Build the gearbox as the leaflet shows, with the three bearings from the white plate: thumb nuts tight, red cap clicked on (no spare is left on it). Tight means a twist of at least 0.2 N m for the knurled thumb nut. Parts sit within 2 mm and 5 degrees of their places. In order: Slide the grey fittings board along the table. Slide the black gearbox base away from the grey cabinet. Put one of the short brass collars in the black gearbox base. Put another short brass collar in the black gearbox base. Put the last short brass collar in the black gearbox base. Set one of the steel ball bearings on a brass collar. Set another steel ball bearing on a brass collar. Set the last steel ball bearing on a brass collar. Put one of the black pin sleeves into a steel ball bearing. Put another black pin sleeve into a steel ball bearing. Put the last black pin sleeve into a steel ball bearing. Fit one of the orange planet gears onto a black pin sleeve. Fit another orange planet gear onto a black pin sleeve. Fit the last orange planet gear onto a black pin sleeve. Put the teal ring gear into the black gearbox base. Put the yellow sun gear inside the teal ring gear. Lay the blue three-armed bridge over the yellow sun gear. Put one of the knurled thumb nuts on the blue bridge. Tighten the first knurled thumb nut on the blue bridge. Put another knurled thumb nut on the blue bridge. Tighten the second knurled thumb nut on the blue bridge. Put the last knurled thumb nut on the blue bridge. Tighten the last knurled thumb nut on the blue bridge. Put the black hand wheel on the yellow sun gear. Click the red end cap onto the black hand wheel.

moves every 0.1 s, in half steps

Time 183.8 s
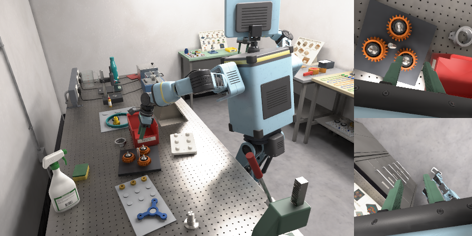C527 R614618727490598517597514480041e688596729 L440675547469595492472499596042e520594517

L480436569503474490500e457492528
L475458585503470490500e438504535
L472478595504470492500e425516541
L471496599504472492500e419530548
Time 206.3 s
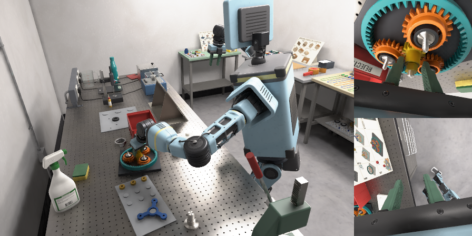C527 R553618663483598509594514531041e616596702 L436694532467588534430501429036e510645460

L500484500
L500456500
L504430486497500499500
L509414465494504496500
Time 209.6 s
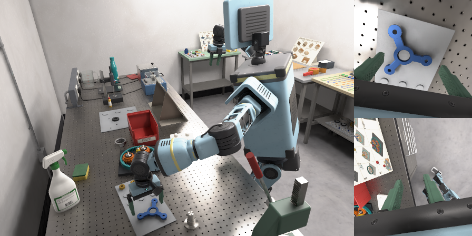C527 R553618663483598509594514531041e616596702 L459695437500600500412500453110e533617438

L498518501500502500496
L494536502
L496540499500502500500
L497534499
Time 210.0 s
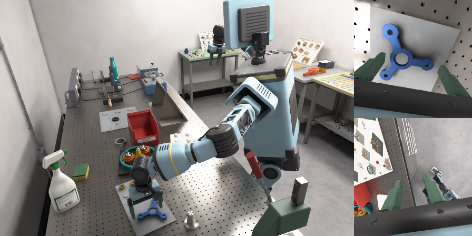C527 R553618663483598509594514531041e616596702 L458702437500600500411500454106e531620439

L500520500
L501508502
hold
hold
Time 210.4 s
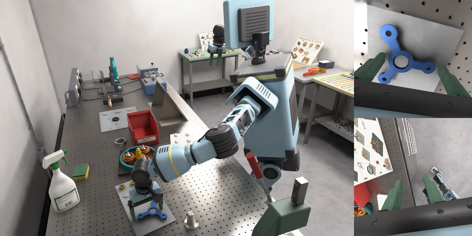C527 R553618663483598509594514531041e616596702 L458703438500600500411500454106e530621439

L499500498500500500474
hold
hold
hold
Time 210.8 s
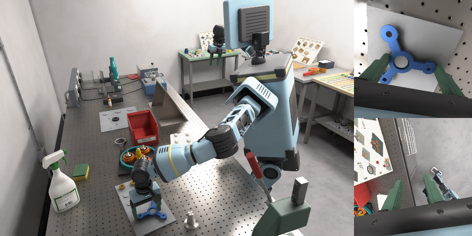C527 R553618663483598509594514531041e616596702 L458703437500600500411500454090e530621439

L499496503
L498474507
L495452517
L488448544500504500500
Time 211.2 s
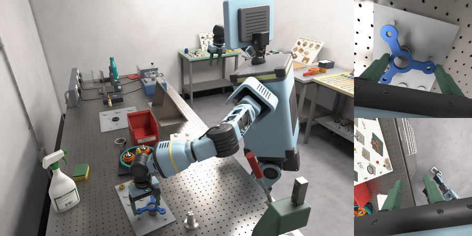C527 R553618663483598509594514531041e616596702 L457697440500600500411500454090e531620439

L480458575500510500500
L474470594500510500500
L471476599499510498500
L471478599499510498500
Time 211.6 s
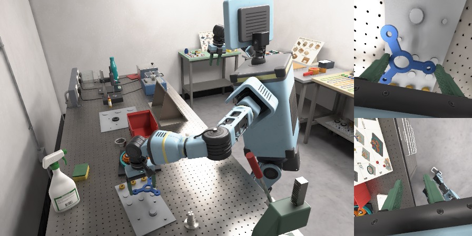C527 R553618663483598509594514531041e616596702 L451690461500600500408500462090e527624442

L473478599500510500500e460534531
L474476600501510502500e459526534
L474476600500510500500
L475480598499510498500
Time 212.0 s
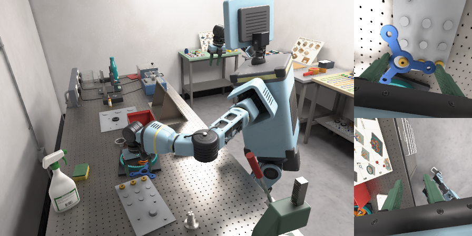C527 R553618663483598509594514531041e616596702 L446685483500600500405500469090e517631449

L471474599500510500500
L473478599502510499500
L473480599500510500500
L474486600500510500500
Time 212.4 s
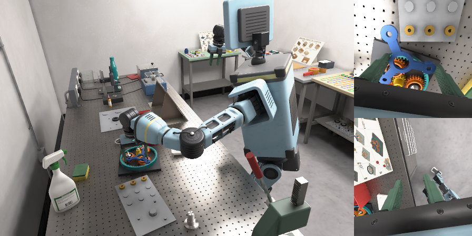C527 R553618663483598509594514531041e616596702 L439680504500600500403500476090e506636463

L472496601500512500500
L473506599500512500500
L474514594501510502500
L480518575501508502500
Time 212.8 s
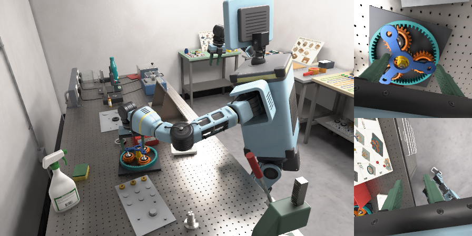C527 R553618663483598509594514531041e616596702 L434682525500600500401500485090e496639480

L486514551
L493508524500502500500
hold
hold
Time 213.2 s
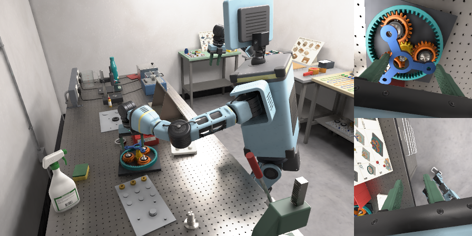C527 R553618663483598509594514531041e616596702 L432684530500600500401500486090e494640486

hold
hold
hold
L499514498
L499528496503500501500
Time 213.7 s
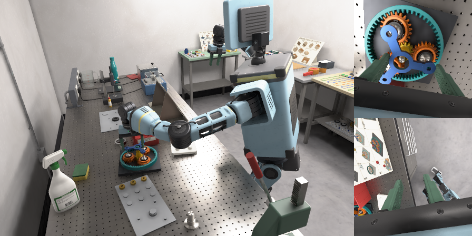C527 R553618663483598509594514531041e616596702 L432686530500600500401500486090e494640486

L499530498
L502522499
L500520500
L499522498
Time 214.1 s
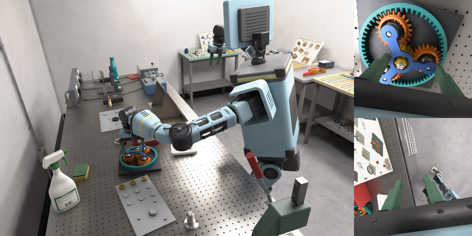C527 R553618663483598509594514531041e616596702 L432691530500600501401500486090e495643485

L499520498
L499516498
L499510498
hold
